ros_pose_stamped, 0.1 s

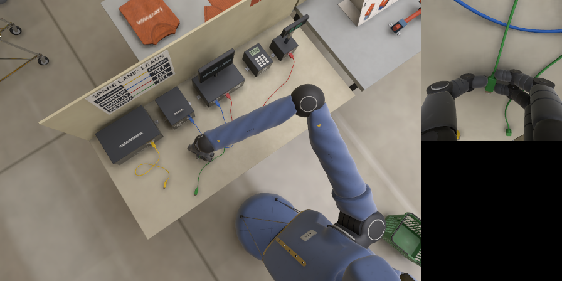R 776 31 6, -3 12 -99, -93 -37 -2, 11, tips 0 -19 159, 15 14 160, -15 16 160. Base. Camera 633 99 1339, 12 -12 -99, -69 -72 1
pose: {position: {x: 0.7757, y: 0.0313, z: 0.0059}, orientation: {x: -0.826, y: 0.560, z: 0.045, w: 0.043}}
gripper: {position: 0.0114}
thumb: {thumb_x: 0.0000, thumb_y: -0.0189, thumb_z: 0.1588}
index: {index_x: 0.0152, index_y: 0.0144, index_z: 0.1600}
middle: {middle_x: -0.0152, middle_y: 0.0155, middle_z: 0.1603}
base: {forward: 0.0000, left: 0.0000, turn_left: 0.000}

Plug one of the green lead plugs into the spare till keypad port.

pose: {position: {x: 0.7757, y: 0.0311, z: 0.0059}, orientation: {x: -0.826, y: 0.560, z: 0.046, w: 0.043}}
gripper: {position: 0.0105}
thumb: {thumb_x: 0.0000, thumb_y: -0.0202, thumb_z: 0.1587}
index: {index_x: 0.0152, index_y: 0.0095, index_z: 0.1600}
middle: {middle_x: -0.0152, middle_y: 0.0168, middle_z: 0.1602}
